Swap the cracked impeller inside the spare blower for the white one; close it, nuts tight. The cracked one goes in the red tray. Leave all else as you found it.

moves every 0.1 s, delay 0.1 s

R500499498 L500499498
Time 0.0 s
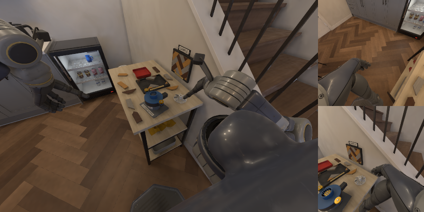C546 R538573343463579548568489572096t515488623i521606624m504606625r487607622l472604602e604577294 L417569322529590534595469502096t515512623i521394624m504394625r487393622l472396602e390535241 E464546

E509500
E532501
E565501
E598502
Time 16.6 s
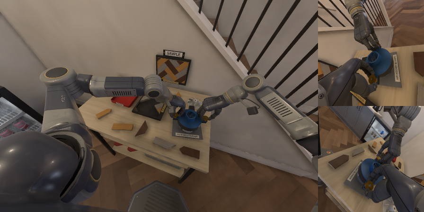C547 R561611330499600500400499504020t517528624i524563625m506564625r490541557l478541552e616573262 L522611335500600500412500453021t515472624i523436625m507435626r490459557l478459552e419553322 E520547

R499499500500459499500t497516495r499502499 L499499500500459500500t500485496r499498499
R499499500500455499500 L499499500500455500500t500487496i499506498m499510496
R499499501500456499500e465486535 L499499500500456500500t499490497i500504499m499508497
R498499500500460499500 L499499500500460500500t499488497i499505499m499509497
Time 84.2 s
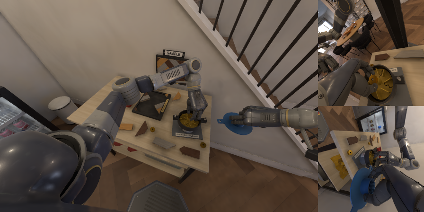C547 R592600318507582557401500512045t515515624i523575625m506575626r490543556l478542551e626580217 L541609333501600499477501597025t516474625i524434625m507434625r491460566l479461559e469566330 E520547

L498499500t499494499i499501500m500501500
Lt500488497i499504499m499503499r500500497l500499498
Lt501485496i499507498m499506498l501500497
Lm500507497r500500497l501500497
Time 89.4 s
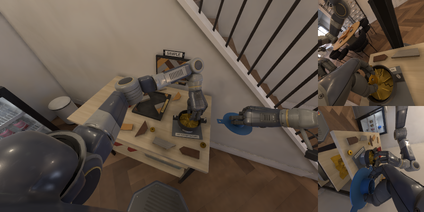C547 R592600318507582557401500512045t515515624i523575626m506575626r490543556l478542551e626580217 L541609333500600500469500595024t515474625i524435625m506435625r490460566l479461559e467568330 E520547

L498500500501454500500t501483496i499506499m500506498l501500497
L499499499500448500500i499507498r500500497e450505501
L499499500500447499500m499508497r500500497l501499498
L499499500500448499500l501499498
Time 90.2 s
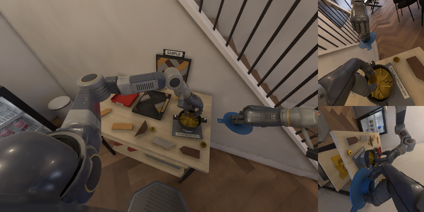C547 R592599318507582557401500512045t515515624i523575625m506575626r490543556l478542551e626579217 L541608333500600500401500485022t515472624i524436625m506435625r490460559l479460553e437561330 E520547

L499499499500460500500t502485496m500507498r500499498l500499498
L500499499500459500500
L499499500500456500500r499499498e528485504
L499499500500452500500
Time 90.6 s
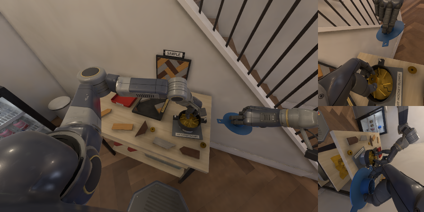C547 R592600318507582557401500512045t515515624i523575626m506575626r490543556l478542551e626580217 L541609333500600500428500431022t515472624i524436625m506435625r490458557l479459551e444556331 E520547

L500499500500449500500e549490502
L500499500500446499500
L499499500500444500500r500499500l500499500e556500495
L499500499500444500500e554492490
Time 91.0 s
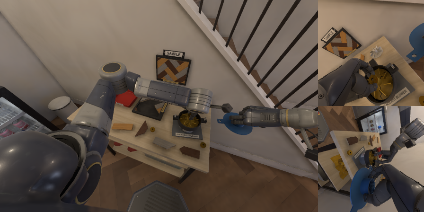C547 R592600318507582557401500512045t515515624i523575626m506575626r490543556l478542551e626580217 L541609333501600500488500401021t516472624i524436625m506436625r490458556l478459551e460553331 E520547

L499500499500448500500e548477485
L499499499499455500500e540473483
L499499500499471500500e524482488
L499499500500488500500
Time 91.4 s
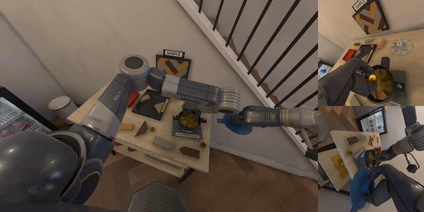C547 R592600318507582557401500512045t515515624i523575626m506575626r490543556l478542551e626580217 L541609333500600500556500417021t516472624i524436625m506436625r490457556l478458551e480546326 E520547

hold
hold
hold
L499498499
L499495499e501494498
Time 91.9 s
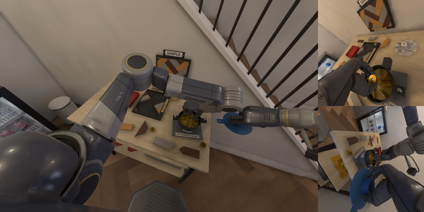C547 R592600318507582557401500512045t515515624i523575625m506575626r490543556l478542551e626580217 L541609333500600501560500420021t516472624i524436625m506436625r490457556l478458551e482544325 E520547

L499494500e501490497
hold
L499498499
hold
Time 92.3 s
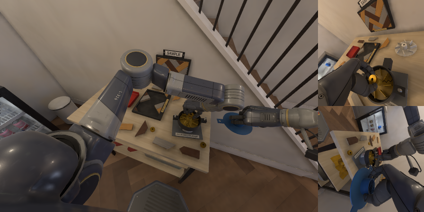C547 R592600318507582557401500512045t515515624i523575626m506575626r490543556l478542551e626580217 L541607333500600501560500420021t516472624i524436625m506435625r490457556l478458551e482541324 E520547

Rt503523496m499489497
L498498499
L498492499e499492498
L494487499500501500500e495482496
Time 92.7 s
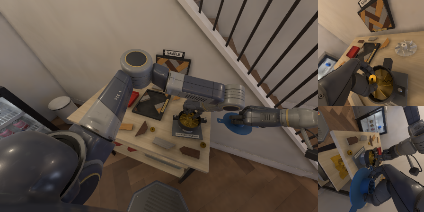C547 R592600318507582557401500512045t517515624i523575626m505575625r490543556l478542551e626580217 L541606333500600501560500420021t516472624i524436625m506435625r490457556l478458551e482540323 E520547

L481488498500508500500e479479501
L466492497499516500500e460483507
Rt500523495i500488497 L453496495499523500500e442490511
L445502495500527500500e430498509
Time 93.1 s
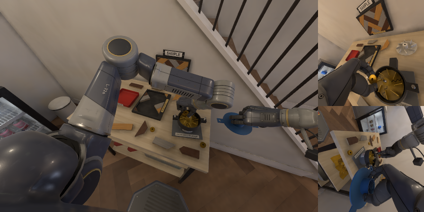C547 R592600318507582557401500512045t517515624i523575625m505575625r490543556l478542551e626580217 L531602332500600500546500411021t516472624i524436625m506435625r490457556l478458551e473533324 E520547

L448512495500530500500e429504504
L456523495500531500500e432517501
L469536496500530500500e443531501
L480546497500528500500e457532499
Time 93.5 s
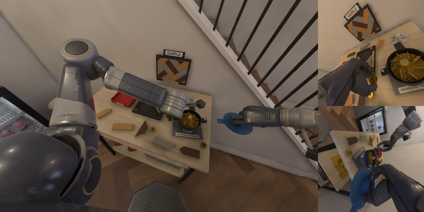C547 R592600318507582557401500512045t515515624i524574625m506575625r490543556l478542551e626580217 L510612330500600500497500400021t516472624i524436625m506435625r490457556l478458551e437539327 E520547

L488545498500524500500e471525497
L493537498500519500500e481519497
L496527498500512500500e489515499
L497519499500506500500e497512500
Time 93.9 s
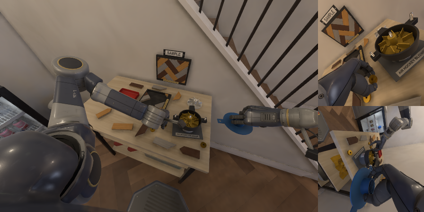C547 R592600318507582557401500512045t515515624i524574625m506575625r490543556l478542551e626579217 L506629329500600500468500405021t516472624i524436625m506435625r490457556l478458551e428548325 E520547

L498515500e499509502
L499513499500501500500t501489498i499505499m500506498
L499507499t500496499i500502499m500502499
L499502500t500501500i500499500m500499500
